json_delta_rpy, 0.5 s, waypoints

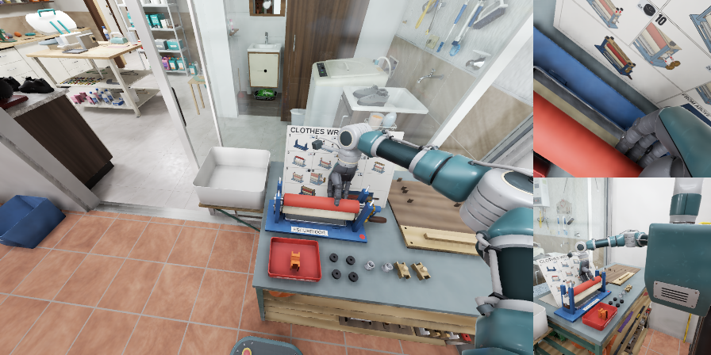R 541 -163 126, -75 -2 -66, 66 1 -76, 37, tips 14 23 124, 20 74 125, 3 75 125, -13 74 122, -28 70 109. Base. Camera 135 8 635, 69 10 -72, 14 -99 0

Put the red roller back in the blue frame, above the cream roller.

{"arm": {"position": {"x": -0.2, "y": -0.2, "z": -2.5}, "rotation": {"roll": 0.3, "pitch": 0.4, "yaw": -0.5}, "grip": 0.41, "thumb": {"thumb_x": 0.2, "thumb_y": -2.1, "thumb_z": 0.3}, "index": {"index_x": 0.0, "index_y": 1.1, "index_z": 0.0}, "middle": {"middle_x": 0.1, "middle_y": 1.0, "middle_z": 0.0}, "ring": {"ring_x": -0.1, "ring_y": 2.1, "ring_z": 0.2}, "little": {"little_x": 0.0, "little_y": 2.5, "little_z": 0.0}}, "base": {"forward": 0.4, "left": 0.6, "turn_left": 0.0}}
